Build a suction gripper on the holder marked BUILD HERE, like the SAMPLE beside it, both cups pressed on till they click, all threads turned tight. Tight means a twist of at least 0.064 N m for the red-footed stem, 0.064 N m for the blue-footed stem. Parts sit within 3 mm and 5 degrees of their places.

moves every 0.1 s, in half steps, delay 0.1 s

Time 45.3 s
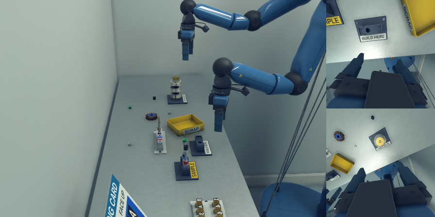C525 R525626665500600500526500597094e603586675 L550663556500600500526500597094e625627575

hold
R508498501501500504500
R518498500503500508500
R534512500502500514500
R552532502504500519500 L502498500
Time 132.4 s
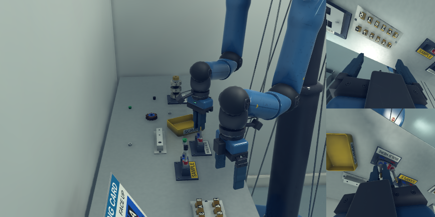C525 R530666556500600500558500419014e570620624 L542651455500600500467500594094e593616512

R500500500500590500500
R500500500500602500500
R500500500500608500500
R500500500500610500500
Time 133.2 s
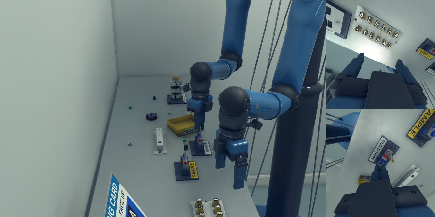C525 R530666555500600500422500438007e570620624 L542651455500600500467500594094e593616512

R500500500500610500500
R500500500500610500500
R500500500500610500500
R500500500500610500500
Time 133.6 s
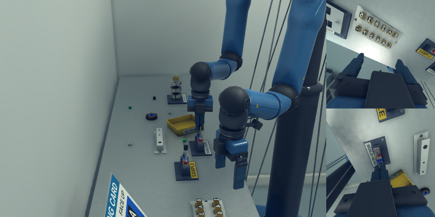C525 R530666555500600500401500515007e570620624 L542651455500600500467500594094e593616512

R500500500500610500500
R500502500500608500500
R500502500500608500500
R500502500500610500500
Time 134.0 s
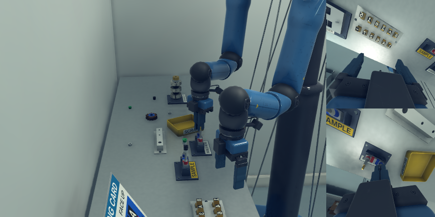C525 R530666555500600500444500583007e570620624 L542651455500600500467500594094e593616512

R500502500500610500500
R500502500500610500500
R500502500500610500500
R502502500500610500500
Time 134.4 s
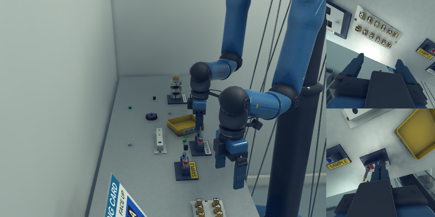C525 R530667555500600500523500597007e570620624 L542651455500600500467500594094e593616512

R502502500500610500500
R500502500500610500500
R500502500500610500500
R500502500500610500500
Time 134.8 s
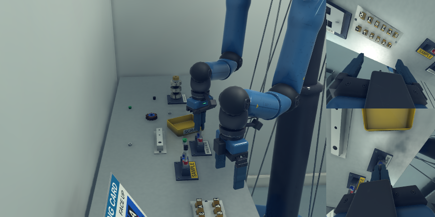C525 R530667555500600500587500549007e570620624 L542651455500600500467500594094e593616512

R500502502500610500500
R500502502500604500500
R500502500500564500500
R500502500500522500500
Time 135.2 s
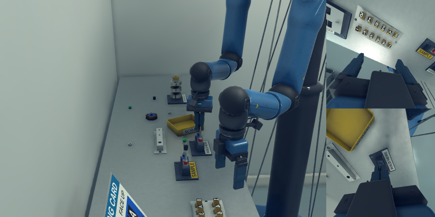C525 R530667555500600500597500475007e570620624 L542651455500600500467500594094e593616512

R500502500500504500500
hold
R500502500500500500515
hold
hold
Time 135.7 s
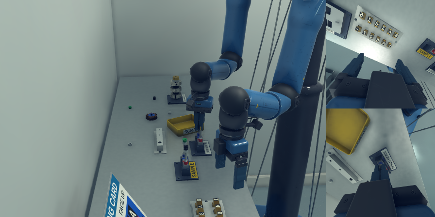C525 R530667555500600500596500470007e570620624 L542651455500600500467500594094e593616512

hold
hold
hold
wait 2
R502480502500486500510
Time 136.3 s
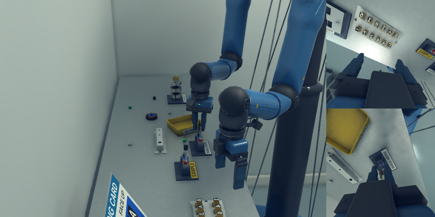C525 R530667555500600500596500471022e570620624 L542651455500600500467500594094e593616512

R500462500502470500500
R497448494504456500500
R487444488504446500500
R454456482506434501500
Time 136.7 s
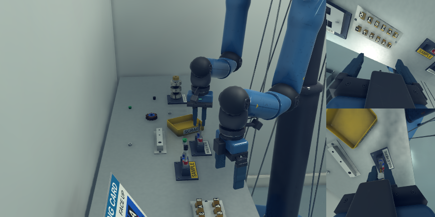C525 R530660555500600501600500490026e569619622 L542651455500600500467500594094e593616512

R418474480506426501500
R399490487506420501500
R393500499506418503500
R394506507505418505500
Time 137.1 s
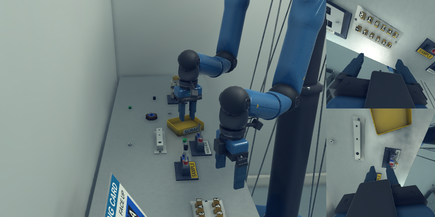C525 R515653552498600504590500543032e560616612 L542651455500600500467500594094e593616512

R396510509503418504500
R398516511503418504500
R398522513503418506500
R400530514501418508500
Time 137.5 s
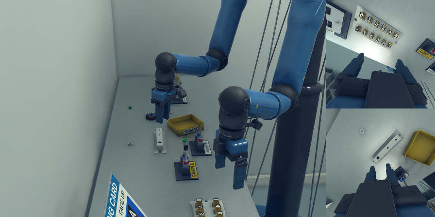C525 R492656553493600505548499587032e550612608 L541651455500600500467500594094e593616512

R402538512499418506500
R410546511499420506500
R420554510499422508500
R440558509497432508500
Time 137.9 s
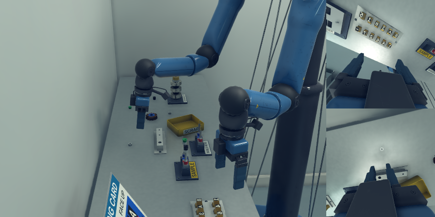C525 R471664556487599499489500599032e540608607 L541651455500600500467500594094e593616512

R461554505497444506500
R478542501498460504500
R490530499500474502500
R498516500500486502500
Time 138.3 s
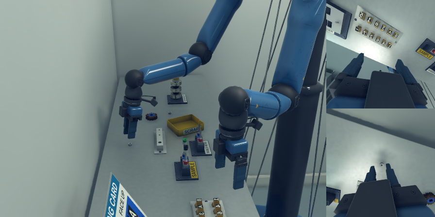C525 R461675557486599491449500586032e534605607 L541651455500600500467500594094e593616512

R502506500
hold
R500500500
hold
